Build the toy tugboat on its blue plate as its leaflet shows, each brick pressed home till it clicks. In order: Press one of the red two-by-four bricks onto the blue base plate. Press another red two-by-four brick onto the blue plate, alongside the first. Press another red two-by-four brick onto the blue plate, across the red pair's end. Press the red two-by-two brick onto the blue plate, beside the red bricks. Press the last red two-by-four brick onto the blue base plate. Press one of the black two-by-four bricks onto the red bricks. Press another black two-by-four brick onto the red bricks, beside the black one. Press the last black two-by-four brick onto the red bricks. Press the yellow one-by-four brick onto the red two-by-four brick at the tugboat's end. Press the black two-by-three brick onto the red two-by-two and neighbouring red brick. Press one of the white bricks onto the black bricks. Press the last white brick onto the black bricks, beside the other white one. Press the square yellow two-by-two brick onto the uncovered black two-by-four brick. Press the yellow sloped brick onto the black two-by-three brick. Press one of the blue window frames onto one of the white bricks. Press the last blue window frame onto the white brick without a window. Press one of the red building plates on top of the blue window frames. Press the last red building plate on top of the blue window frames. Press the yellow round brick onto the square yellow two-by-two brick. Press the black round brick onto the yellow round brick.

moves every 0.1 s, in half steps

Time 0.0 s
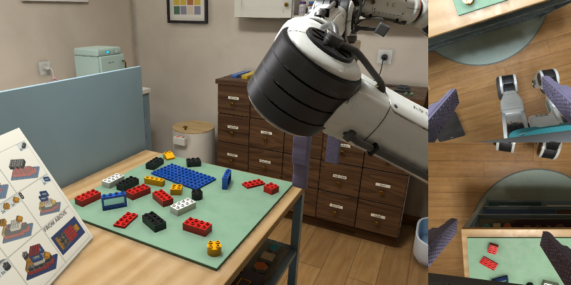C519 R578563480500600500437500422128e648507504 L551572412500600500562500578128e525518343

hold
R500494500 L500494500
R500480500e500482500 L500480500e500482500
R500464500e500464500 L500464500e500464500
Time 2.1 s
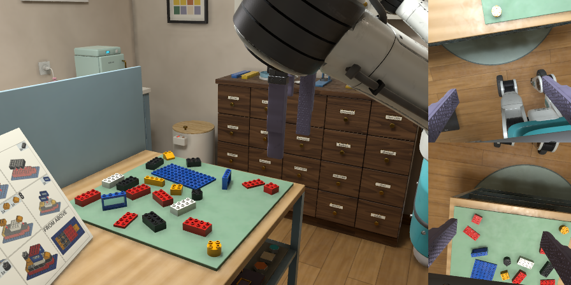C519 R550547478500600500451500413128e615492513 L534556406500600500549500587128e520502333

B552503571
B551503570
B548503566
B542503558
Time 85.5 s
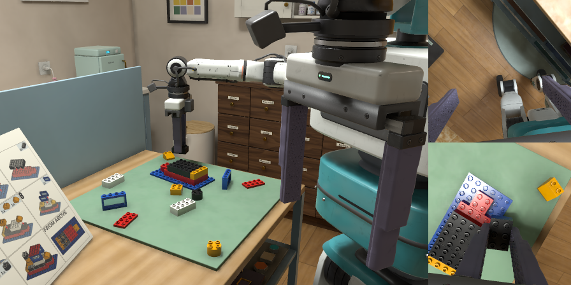C519 R477610546500600500528500596030e552546537 L534556341500600500459500591128e583502285

R462496468500536500500
R467502471500536500500
R471506477500534502500
R478508482500534502500e484500498
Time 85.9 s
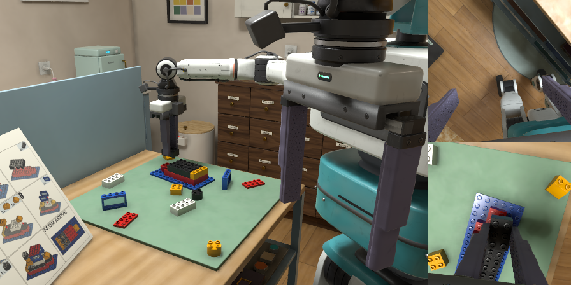C519 R470611540500600500553500585030e545544537 L534556341500600500459500591128e583502285

R487508489500532500500e486504497
R493504495500520500500
hold
hold
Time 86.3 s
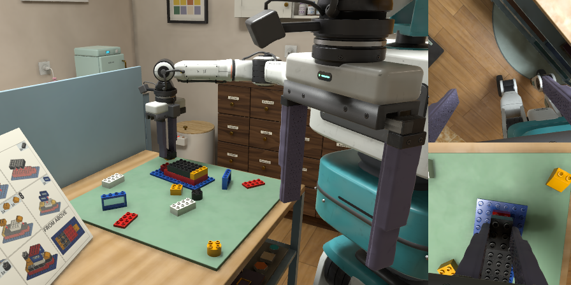C519 R468612539500600500563500578030e544544536 L534556341500600500459500591128e583502286

hold
R500518500
R502532500
R502530498
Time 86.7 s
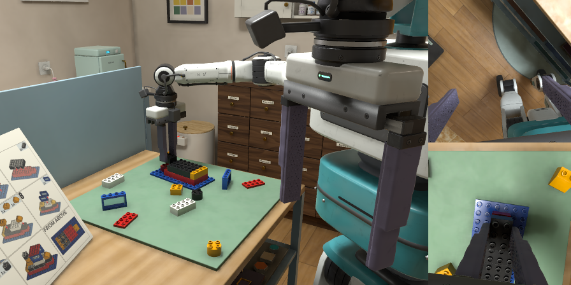C519 R469616539500600500563500578030e544544536 L534556341500600500459500591128e583502286

R504520498
R504514498
R502512500
R500514500
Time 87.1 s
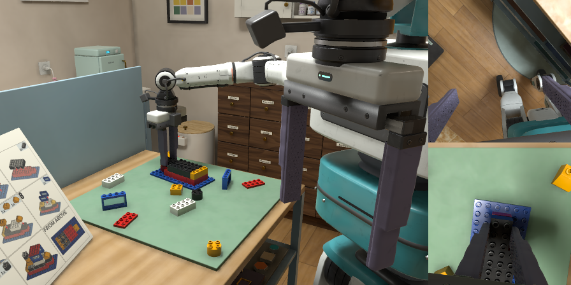C519 R469618539500600500563500578030e544544536 L534556340500600500459500591128e583502286

R500516500
R500522500
R500526500
R500522500
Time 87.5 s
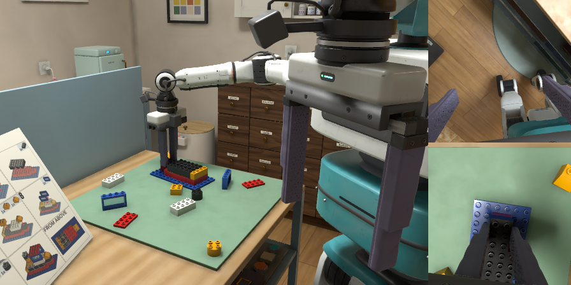C519 R469619539499600501563500578030e543543536 L534556340500600500459500591128e583502285

hold
hold
R500512500
R500504500498500498512
R500502500
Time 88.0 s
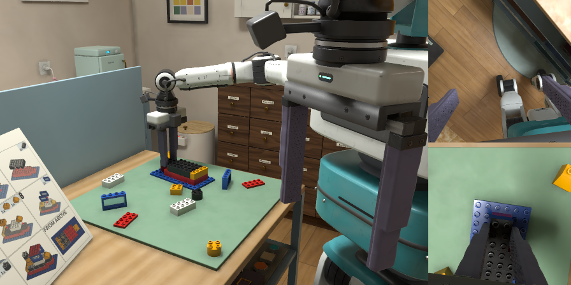C519 R469619539500600500563500578030e544544536 L534556341500600500459500591128e583502285

R500502500500500500500
hold
hold
hold
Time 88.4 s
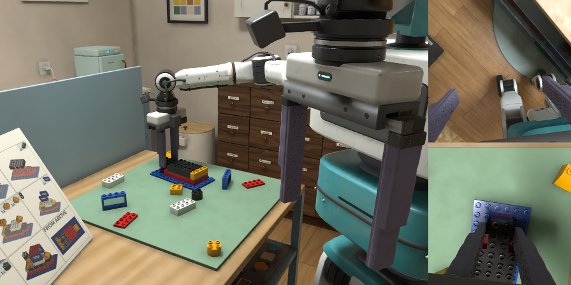C519 R469619539500600500563500578042e544544536 L534556341500600500459500591128e583502286

R500496500
R500476500
R494458497
R464464482500496500500
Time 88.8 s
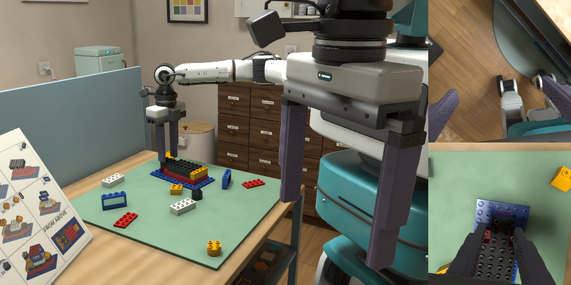C519 R468614538499600500563500578042e544543536 L534556341500600500459500591128e583502286

R432480467500492500535
R413492457500490498500
R409500455500492500500
R411506455500494500500
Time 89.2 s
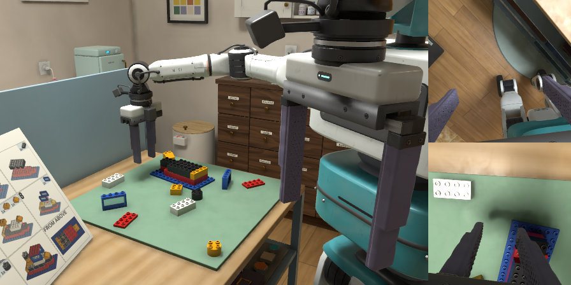C519 R449612529500600500557500582061e526538531 L534556341500600500459500591128e583502286

R411510457500494500500
R415514458500494502500e415480440
R426516463500494502500e427486439
R445514473500494502500
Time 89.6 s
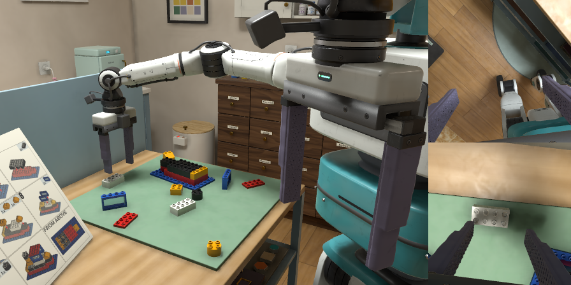C519 R432615521501600499554500584077e507534518 L534557341500600500459500591128e583502285

R462514484502494502500
R481510492
R494504499500498502500
hold
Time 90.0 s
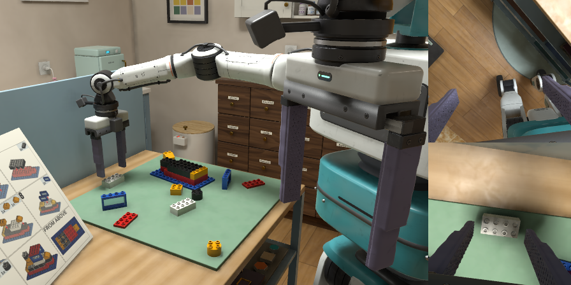C519 R428617519500600500551500586077e502535513 L534556341500600500459500591128e583502286

hold
R500514500
R500528502
R502536502
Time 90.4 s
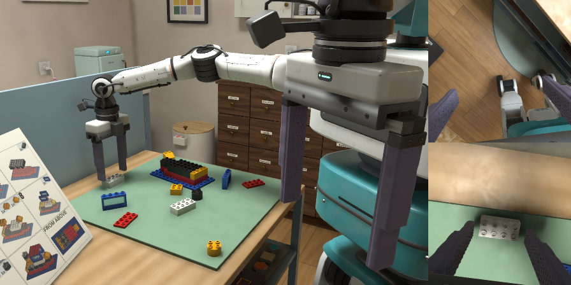C519 R429621519500600500551500586077e502536512 L534556341500600500459500591128e583502286

R500534500
R500524500
R500512500
R500506500
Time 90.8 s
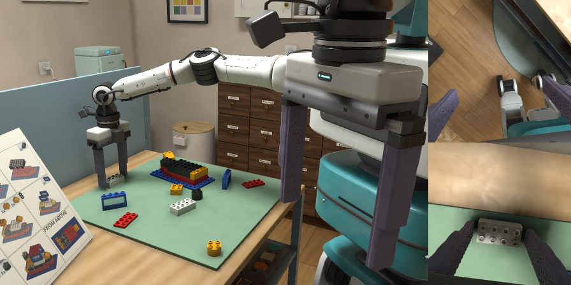C519 R429625519500600500551500586077e501538512 L534556341500600500459500591128e583502286

R500502500
hold
R500500500500500500460
R500500500500500500460
R500500500500500500460
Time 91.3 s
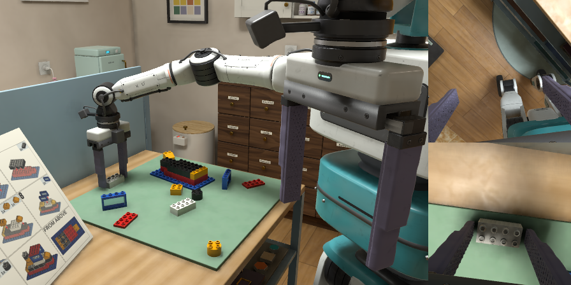C519 R429626519500600500551500586077e501538512 L534556341500600500459500591128e583502286

hold
R500500500500500500460
R500500500500500500490
R500498500500498500490
R502490500500490500490
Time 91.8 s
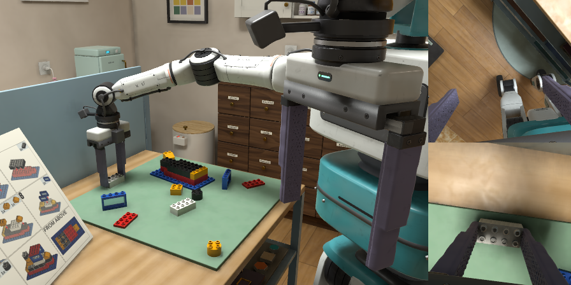C519 R429625519500600500550500587062e501538512 L534556341500600500459500591128e583502286

R506484501500480500500
R512482503500472500500
R521482506500468500500
R529482507500466498500
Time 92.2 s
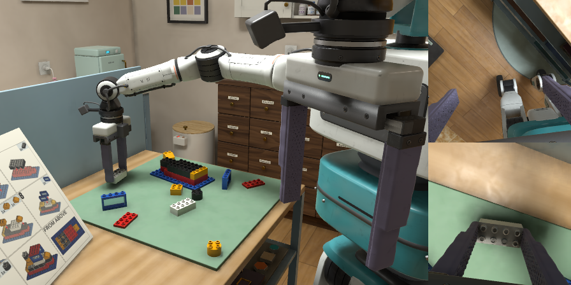C519 R432621520500600500530500595062e504536515 L534556341500600500459500591128e583502286

R535482508500464498500
R543480508500464500500
R547480509500466500500
R552480513498466498500
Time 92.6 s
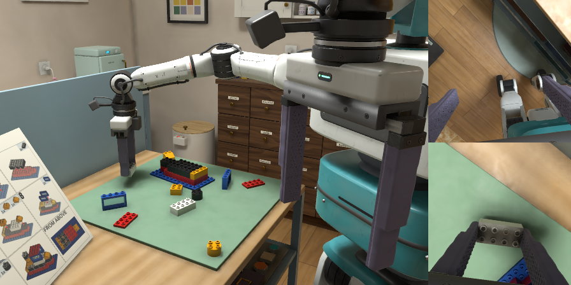C519 R441617522499600500504500600062e514536524 L534556341500600500459500591128e583502286

R556480512498466498500
R558482512500466500500
R558482512500464500500
R558484514500464498500
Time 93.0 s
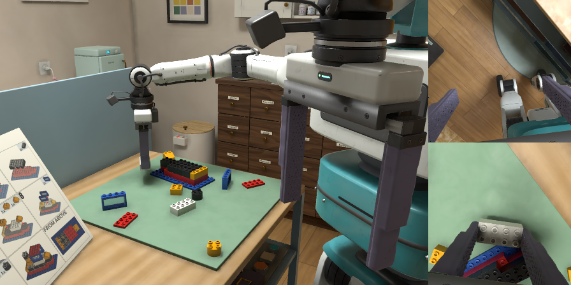C519 R454613525499600500477500597062e527538531 L534556341500600500459500591128e583502286

R558486514500466498500
R556488512500466498500e554522517
R553490511500466498500
R547492509500466498500
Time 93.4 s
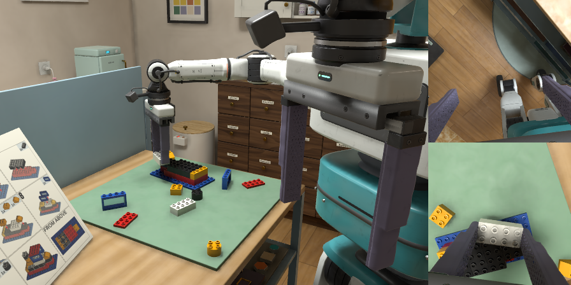C519 R466610528500600500452500588062e540543535 L534556341500600500459500591128e583502286

R541494510500464498500
R535498508500464500500
R531504507500466500500
R521508504500466498500
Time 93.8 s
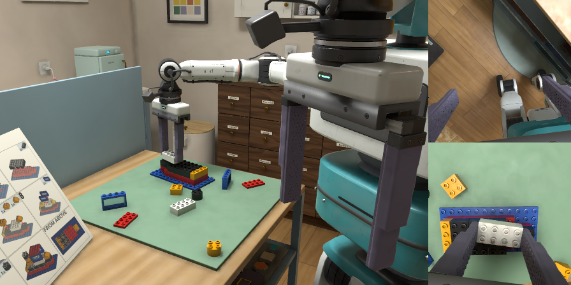C519 R473610529500600500431500572062e548544537 L534556341500600500459500591128e583502286

R512510503500468498500
R506506501500480500500e504510500
hold
R500500500
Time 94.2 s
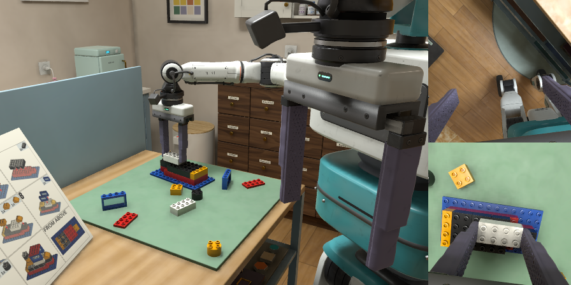C519 R474611530500600500422500563062e549546537 L534556341500600500459500591128e583502286

hold
R500502500
R500506500
R500512500
R500514500
